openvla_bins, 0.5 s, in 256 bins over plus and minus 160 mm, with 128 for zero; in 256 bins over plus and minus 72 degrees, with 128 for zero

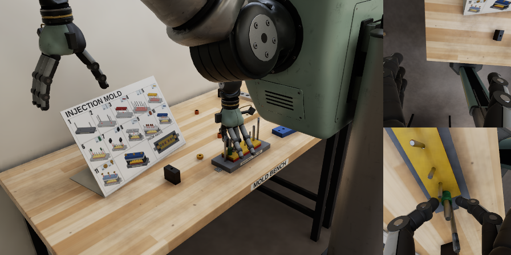R 137 64 1158, 5 91 40, 44 34 -83, 25, tips 0 -22 145, 23 103 129, 0 21 146, -23 102 129. L -263 -82 727, 4 89 45, 72 -33 60, 126, tips 0 76 145, 23 -74 147, 0 -74 147, -23 -74 147. Base. Camera 655, -4 -89 -45

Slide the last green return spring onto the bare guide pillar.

154 55 134 129 139 134 57 128 127 128 128 128 128 128 130 128 128 128 128 128 128 128 128 128 128 255 128 128 128 128 128 128 128 128 128 128 128 128 128 128 128
